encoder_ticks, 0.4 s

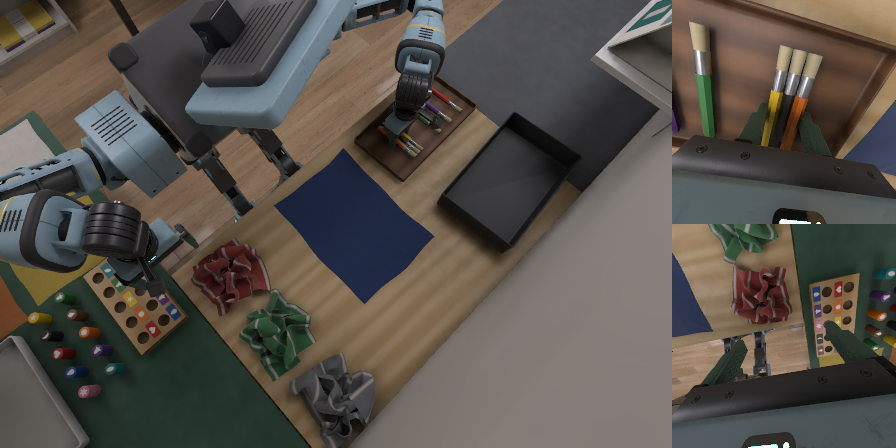R joints 34 115 29 126 -52 97 -135, 336 -351 239, 0 0 -100, 0 -100 0, 110. L joints 127 72 -96 131 89 -87 61, 394 313 22, 0 0 -100, 3 -100 0, 44. Torso joints 307. Base. Camera 701 -241 1004, -23 23 -94, 70 71 0
2439,3355,2376,3484,1452,3148,510,110,3489,2872,960,3540,3062,1053,2737,44,307,0,0,2048

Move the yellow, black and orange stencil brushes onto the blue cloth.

2437,3354,2375,3486,1450,3146,510,110,3547,2850,980,3530,3127,1011,2694,41,308,0,0,2048
